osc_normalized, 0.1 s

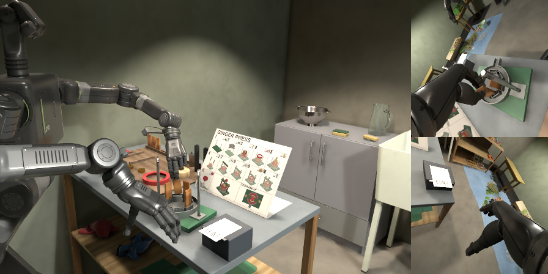R 401 -405 990, 0 0 -100, 99 -17 0, 96, tips 15 -12 123, 21 106 124, 4 106 125, -13 107 122, -28 104 102. L 477 65 934, 14 -3 -99, 0 100 -3, 3, tips 15 -37 124, 24 -55 125, 6 -55 125, -10 -43 56, -22 -42 51. Base. Camera 435 -1117 1434, 13 95 -28, 99 -13 1

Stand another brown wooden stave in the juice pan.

[0.000, 0.000, 0.000, 0.000, 0.000, 0.000, -1.00, 0.000, 0.000, 0.000, 0.000, 0.000, 0.000, 0.000, 0.000, 0.000, 0.000, 0.000, 0.000, 0.000, 0.000, 0.000, -0.008, 0.004, -0.012, -0.013, 0.008, 0.000, 1.00, 0.000, 0.000, 0.000, 0.000, 0.000, 0.000, 0.000, 0.000, 0.000, 0.000, 0.000, 0.000, 0.000, 0.000, 0.000, 0.000, 0.000, 0.000]
